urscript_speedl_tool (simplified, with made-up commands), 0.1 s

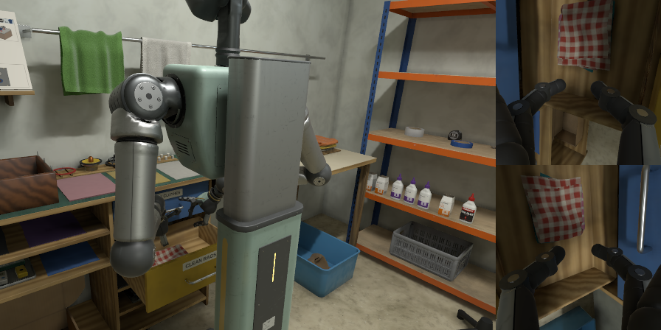R -192 636 1269, -56 80 22, -55 -55 63, 31, tips 0 -25 145, 23 102 129, 0 24 147, -23 103 129. L -302 659 1143, -7 82 56, 58 49 -65, 29, tips 0 24 145, 23 -101 131, 0 -23 147, -23 -101 131. Base. Camera 1286, 2 29 96, 100 -6 0

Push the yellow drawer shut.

right: speedl(in_tool([-0.010, 0.053, -0.085, -0.18, -0.08, -0.09]), a=5)
right: rq_move(188)
right: set_thumb([0.000, 0.000, 0.000])
right: set_index([0.000, 0.000, 0.000])
right: set_middle([0.000, 0.000, 0.000])
right: set_ring([0.000, 0.000, 0.000])
left: speedl(in_tool([0.041, 0.077, -0.032, -0.16, -0.08, -0.04]), a=5)
left: rq_move(196)
left: set_thumb([0.000, 0.000, 0.000])
left: set_index([0.000, 0.000, 0.000])
left: set_middle([0.000, 0.000, 0.000])
left: set_ring([0.000, 0.000, 0.000])
set_base([0.000, 0.000, 0.00])
